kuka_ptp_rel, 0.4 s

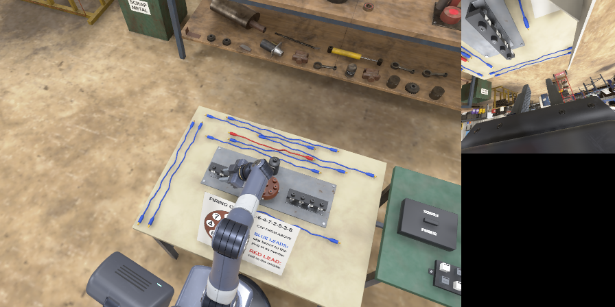R joints -1 27 82 47 76 76, 505 165 310, -1 71 -71, -100 -1 0, 34. Torso joints 539. Base. Camera -7 -110 1529, 44 21 -87, 38 -93 -3

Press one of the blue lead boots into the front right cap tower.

PTP_REL {A1 -1.33, A2 5.76, A3 0.36, A4 -1.80, A5 -2.81, A6 -6.38}
